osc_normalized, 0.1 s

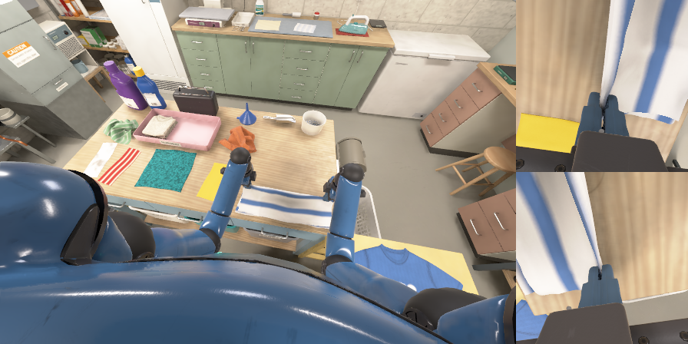R 475 -229 58, 0 5 -100, 100 0 0, 2. L 463 143 59, 1 -8 -100, -100 -1 -1, 8. Base. Camera 97 15 798, 52 11 -85, 21 -98 0

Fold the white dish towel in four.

[0.040, 0.000, -0.031, 0.003, 0.052, 0.001, 1.00, 0.039, -0.001, -0.027, 0.008, 0.054, -0.001, 0.89, 0.000, 0.000, 0.000]
